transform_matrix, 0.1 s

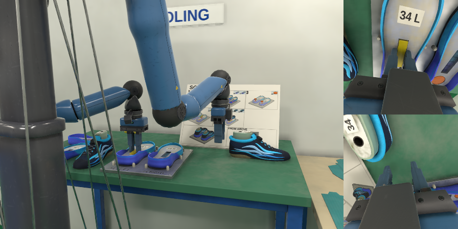R 481 -280 927, 1 0 -100, -99 -15 0, 43. L 310 -4 895, 0 0 -100, 20 -98 0, 17. Base. Camera -559 -637 1205, 87 47 -17, 47 -88 -2
right matrix: 0.145 -0.989 0.005 0.481 -0.989 -0.145 0.000 -0.280 0.001 -0.005 -1.000 0.927; gripper: 0.043
left matrix: 0.979 0.205 0.003 0.310 0.205 -0.979 0.000 -0.004 0.003 0.001 -1.000 0.895; gripper: 0.017
base: 0.000 0.000 0.000

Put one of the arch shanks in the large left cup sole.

left matrix: 0.979 0.206 0.004 0.311 0.206 -0.979 -0.001 -0.004 0.004 0.002 -1.000 0.895; gripper: 0.037
